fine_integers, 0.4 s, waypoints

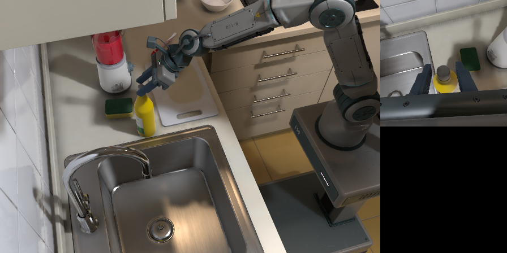R 669 -208 1125, 70 -14 -70, -19 -98 1, 40. Camera 752 599 1993, -17 -57 -80, -96 27 1
66857,-20779,112485,28168,-2601,11795,4000

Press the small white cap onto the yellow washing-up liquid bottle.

66854,-20787,112205,28174,-2587,11789,0
